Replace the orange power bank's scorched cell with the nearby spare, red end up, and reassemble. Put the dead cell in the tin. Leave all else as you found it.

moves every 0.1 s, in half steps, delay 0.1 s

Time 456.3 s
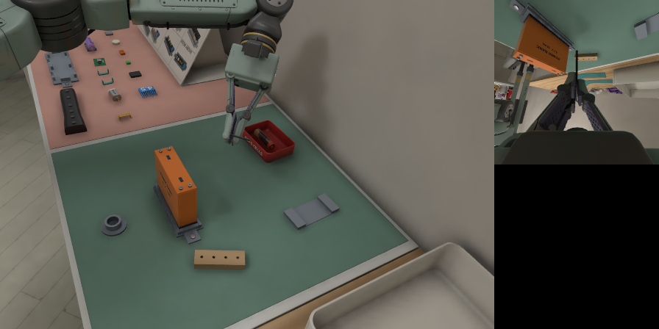C542 R505599378475570433596509474002e433558394

R613556486558566459500
R606562489551564453500
R597562489543560451500
R573560491532552456500
R548556494520540464500e482494522
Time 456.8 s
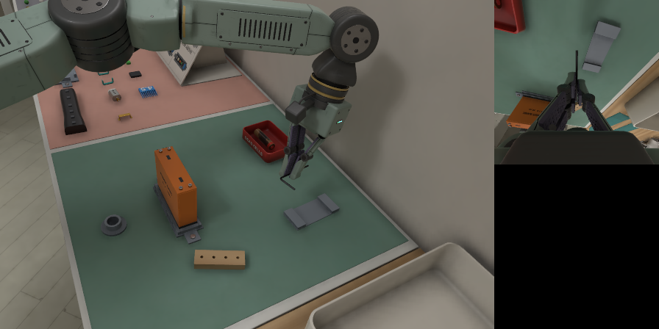C542 R533614374484598489568502426002e452554376

R524548499509520478500
R507536501503506492500
R500524500
hold
hold
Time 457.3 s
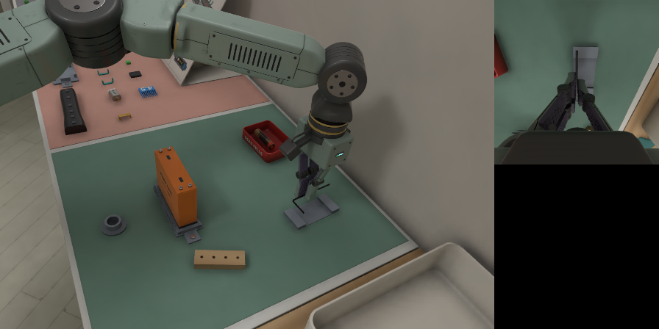C542 R540625373500600500553500415002e450555379

hold
hold
R498512501
R498524501497502499500
R500530500
R500526500
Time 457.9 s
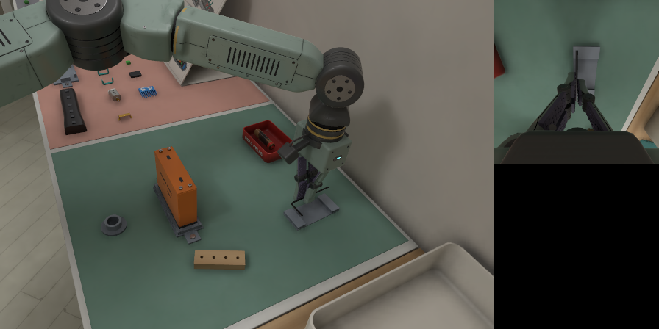C542 R539627374500600499553499415002e450556380

R499522498
R500514500
R500506500
hold
hold
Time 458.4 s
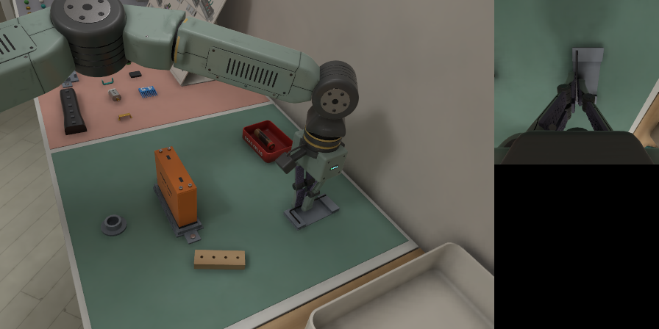C542 R539632373500600499553499415002e450559381

R500500500500500500516
hold
hold
hold
hold
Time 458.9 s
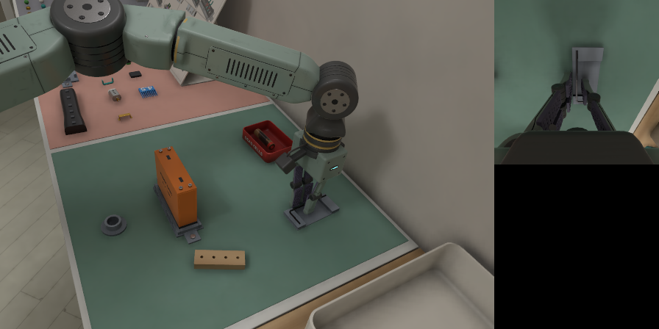C542 R539632373500600499553499415020e450559381

hold
R500494500
R500480500
R500462500500500500540
R498446501500500500540
